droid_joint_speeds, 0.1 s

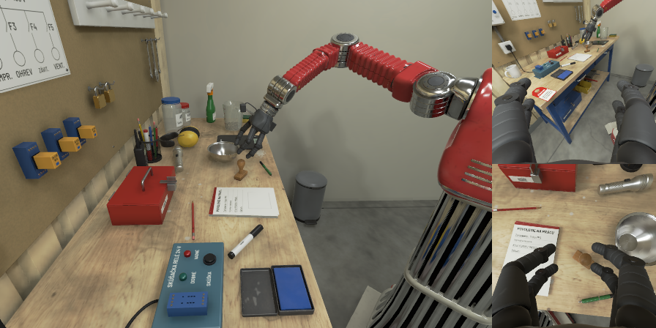R joints 53 117 -70 112 -104 45 -41, 333 -699 133, 41 -33 -85, -62 -78 0, 54, tips 18 -35 147, 18 35 147, -18 35 146, -18 -35 146. L joints 52 32 -27 80 117 -85 16, 557 117 226, -10 -96 -26, -97 15 -19, 126, tips 18 74 147, 18 -74 147, -18 -74 147, -18 74 147. Torso joints 464. Camera 934 -161 498, -67 -58 -47, -67 75 3

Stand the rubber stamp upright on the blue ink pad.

[-0.01, 0.04, -0.24, -0.14, 0.06, -0.28, -0.18, 0.57, 0.000, 0.000, 0.000, 0.000, 0.000, 0.000, 0.000, 0.000, 0.000, 0.000, 0.000, 0.000, 0.00, 0.00, 0.00, -0.01, 0.00, 0.00, 0.00, 0.00, 0.000, 0.000, 0.000, 0.000, 0.000, 0.000, 0.000, 0.000, 0.000, 0.000, 0.000, 0.000, 0.000]
